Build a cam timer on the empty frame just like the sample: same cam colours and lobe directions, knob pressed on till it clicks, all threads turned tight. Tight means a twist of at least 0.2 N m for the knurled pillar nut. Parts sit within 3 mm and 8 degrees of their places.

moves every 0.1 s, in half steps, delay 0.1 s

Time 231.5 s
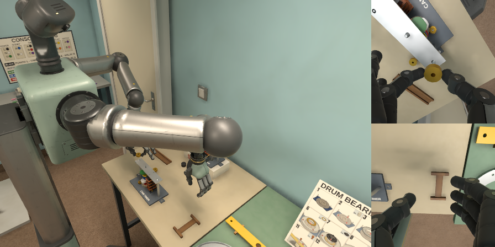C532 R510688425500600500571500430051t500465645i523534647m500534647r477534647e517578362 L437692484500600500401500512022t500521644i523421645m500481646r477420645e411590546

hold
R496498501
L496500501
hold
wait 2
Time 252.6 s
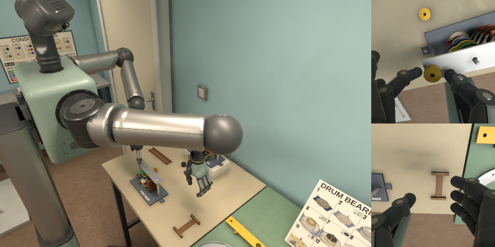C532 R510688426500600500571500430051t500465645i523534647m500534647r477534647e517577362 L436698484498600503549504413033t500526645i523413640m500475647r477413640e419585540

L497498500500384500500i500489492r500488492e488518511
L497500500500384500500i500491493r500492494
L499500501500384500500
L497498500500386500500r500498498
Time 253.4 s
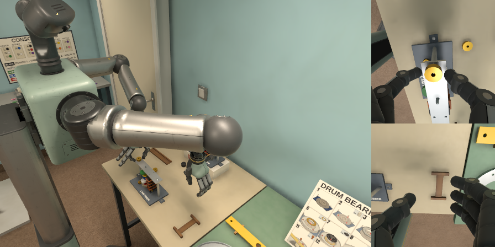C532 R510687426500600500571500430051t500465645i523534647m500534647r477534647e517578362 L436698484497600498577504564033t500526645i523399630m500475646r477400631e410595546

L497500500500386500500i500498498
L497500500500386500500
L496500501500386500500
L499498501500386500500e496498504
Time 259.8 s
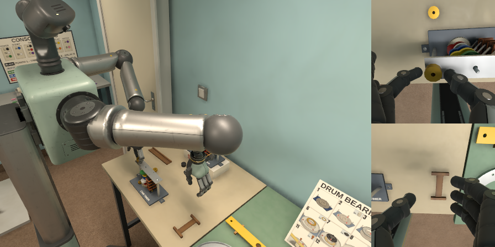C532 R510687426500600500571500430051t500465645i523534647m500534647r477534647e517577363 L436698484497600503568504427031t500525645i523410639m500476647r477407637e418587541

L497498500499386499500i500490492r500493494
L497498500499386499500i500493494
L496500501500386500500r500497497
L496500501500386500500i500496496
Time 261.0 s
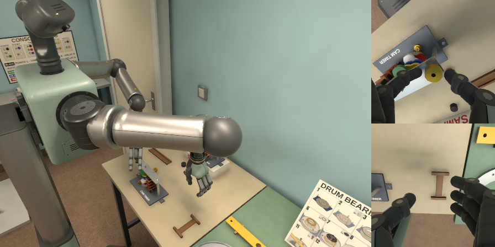C532 R510687426500600500571500430051t500465645i523534647m500534647r477534647e517578362 L436699484501600496478504597032t500526645i523402633m500476647r477398629e407598548

L497500500500384500500i500496496e500508497
L497500500499386499500e507490496
L497498500499386499500
L497498500500386500500
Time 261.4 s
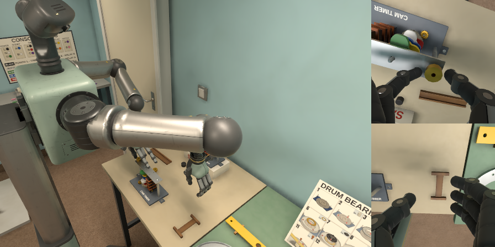C532 R510687426500600500571500430051t500465645i523534647m500534647r477534647e517578362 L436699484503600498411504545032t500526645i523402633m500476647r477398629e407598547

L497500500500392500500i500494494e507506493
L497500500499434499500
L497498500500478500500i500496496
Li500496496
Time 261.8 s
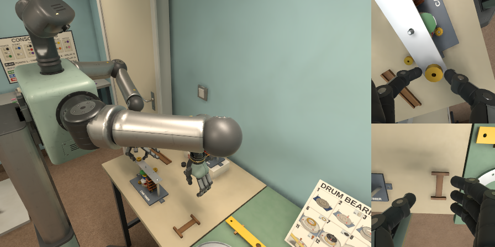C532 R510687426500600500571500430051t500465645i523534647m500534647r477534647e517578362 L437699484504600500401503485032t500526645i523401632m500476647r477398629e408600546

hold
Lt500498500i500496496m500502500
L499498501500502497500t500495500m500505500
L499498501500504497500t500492500
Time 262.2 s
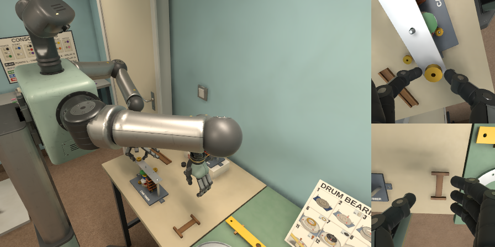C532 R510687426500600500571500430051t500465645i523534647m500534647r477534647e517578362 L437698484504600500401504485029t500525645i523402633m500477647r477398629e408599546

L496498501500506500500t500495500m500505500
L497498500500506500500t500501500m500505500
L499500501500510500500t500499500m500501500
L499500501500522500500t500489496i500497497m500515494r500502502e501490501
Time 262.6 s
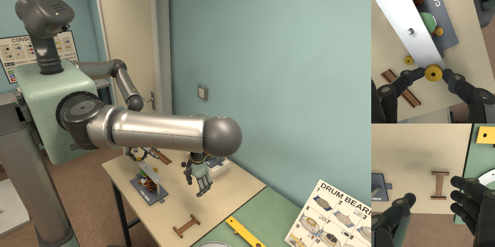C532 R510687426500600500571500430051t500465645i523534647m500534647r477534647e517578362 L437698484504600500400504491024t500523645i523402633m500481647r477398629e408599547

L497498500500558500500t500478491i500500499m500529486r500505504
L497498500500596500500t500471486i500503502m500537478r500506505
L497498500500614500500i500504503r500506505e501480501
L499498499500618500500t500473487i500504503m500537478r500506505
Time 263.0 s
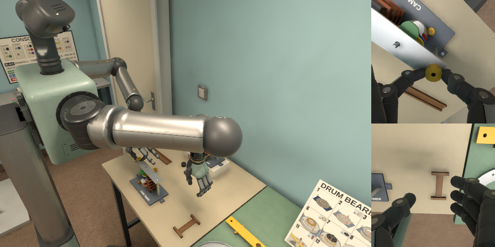C532 R510687426500600500571500430051t500465645i523534647m500534647r477534647e517578362 L436699484503600498414504551019t500520644i523408638m500483646r477403634e408596547

L499498499500618500500r500507505
L499496499500618500500i500501500r500507504e513474493
L499498499500618500500r500507504
L499498499501618499500r500507504
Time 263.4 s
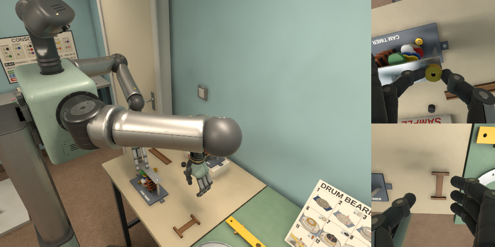C532 R510688426500600500571500430051t500465645i523534647m500534647r477534647e517578362 L437699484501600496475504597019t500520644i523412641m500483646r477411639e410592547

L497496500501618499500m500537479r500507504e519476485
L497498500501618501500i500496498r500507504
L497498500501616501500r500507503e525470483
L497496500500616500500
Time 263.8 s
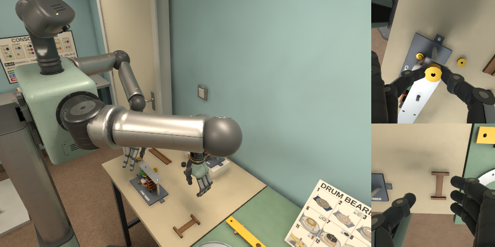C532 R510687426500600500571500430051t500465645i523534647m500534647r477534647e517578362 L436699484497600497568504573019t500520644i523413641m500483646r477419644e415585543

L497498500500616500500
L497498500501612499500
L497496500501598499500i500501500e519472482
L497496500500580500500
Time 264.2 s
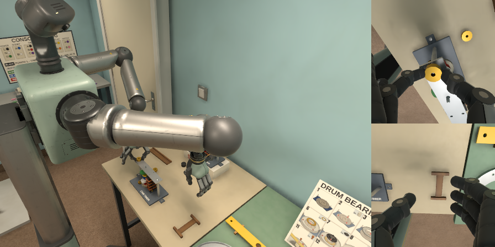C532 R510687426500600500571500430051t500465645i523534647m500534647r477534647e517578362 L436699484496600500600504499019t500520644i523412640m500483646r477422645e420580539

L497498500500572500500i500502501
L499498501500570500500i500505503
L499496501501572499500e504498496
L499496501501570499500e500506500
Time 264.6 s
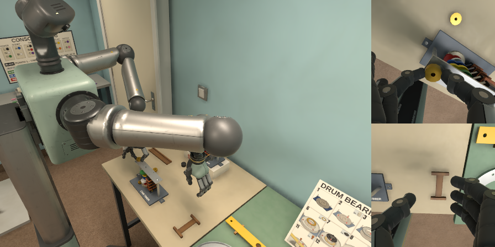C532 R510687426500600500571500430051t500465645i523534647m500534647r477534647e517578362 L436699484496600502585504447019t500519644i523416643m500482646r477422645e422578536

L499498501500570500500
L500496500500572500500
L500498500500572500500e501498499
L499498501500566500500e491508511
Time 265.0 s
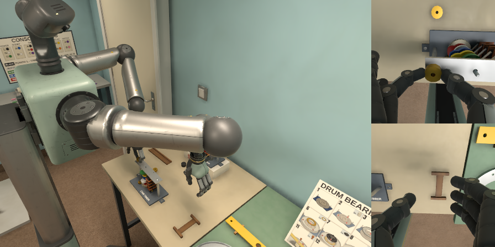C532 R510687426500600500571500430051t500465645i523534647m500534647r477534647e517578362 L436699484497600504552505414019t500519644i523418644m500482646r477422645e423578535

L499496501499540499500
L499498501499514499500
R497498500 L497498500500496500500
hold
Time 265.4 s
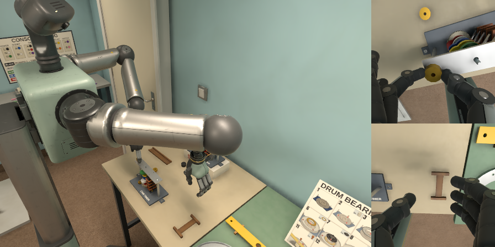C532 R510687426500600500571500430051t500465645i523534647m500534647r477534647e517577362 L436699484498600504531504405019t500520644i523418644m500482646r477422645e422579537

hold
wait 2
L497498500500504500500
L497496500500510500500
L499496501500516500500
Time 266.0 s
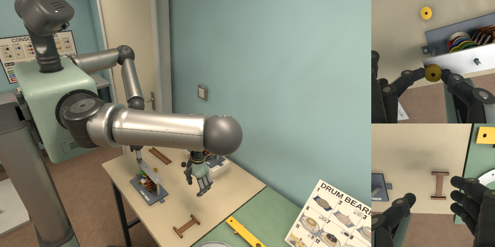C532 R510687426500600500571500430051t500465645i523534647m500534647r477534647e517577362 L436699484498600504530504405019t500519644i523418644m500482646r477422645e422579536

L499496501500518500500
L497496500500516500500
L497498500500512500500
L497498500500498500500
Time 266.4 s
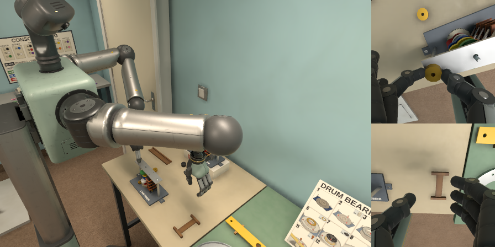C532 R510687426500600500571500430051t500465645i523534647m500534647r477534647e517577362 L436699484498600504520504402019t500520644i523418644m500482646r477422645e423579536

hold
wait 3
L497496500t500481492m500528486
L497494500t500494498m500509497
L497492500t500501500m500500501
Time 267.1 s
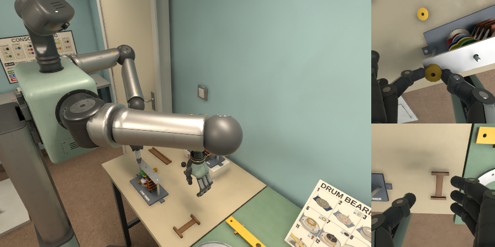C532 R510687426500600500571500430051t500465645i523534647m500534647r477534647e517577362 L436699484498600504522504403020t500520644i523418644m500482646r477422645e423579536

L497490500m500499500
L497488500
L496486501t500501500m500500499
L496482501t500503499i500499499m500497499r500498499
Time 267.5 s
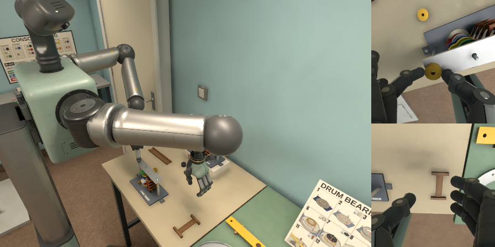C532 R510687426500600500571500430051t500465645i523534647m500534647r477534647e517577362 L436697484498600504522504403023t500521645i523418644m500480647r477422645e422577536

L497482500t500506500i500492495m500494500r500490495
L497488500i500488492r500486493
Li500487491r500483490
Li500488491m500498500r500488492
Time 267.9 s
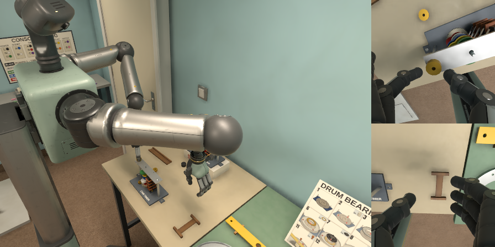C532 R510687426500600500571500430051t500465645i523534647m500534647r477534647e517577362 L436694484498600504522504402033t500526644i523410638m500476646r477412640e422575537

Li500491493r500489492
Li500494495r500493494
Li500496497r500495496
L497500500
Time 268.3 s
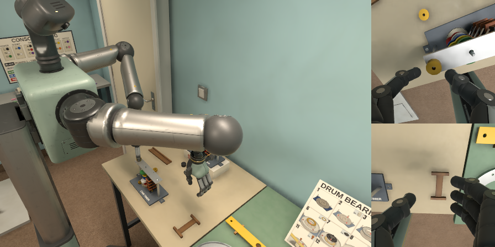C532 R510687426500600500571500430051t500465645i523534647m500534647r477534647e517577362 L436694484498600504522504402035t500527644i523399630m500474646r477399631e422575537

Lr500497497
Lr500498498
L496500501
Lr500498498
hold
